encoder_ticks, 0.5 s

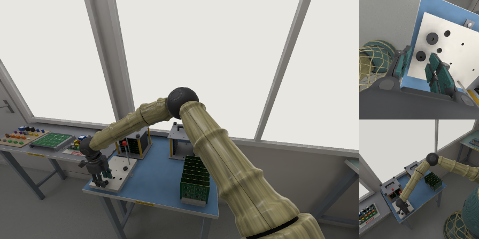R joints 109 -4 56 83 118 60 10, 709 247 920, -1 0 -100, 90 -43 -1, 44. Torso joints 679. Base. Camera 138 -24 1555, 85 -23 -48, -26 -97 0
3291,1998,2688,2992,3386,2731,2157,44,679,0,0,2048

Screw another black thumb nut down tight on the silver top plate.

3275,1992,2681,2978,3378,2725,2153,44,679,0,0,2048
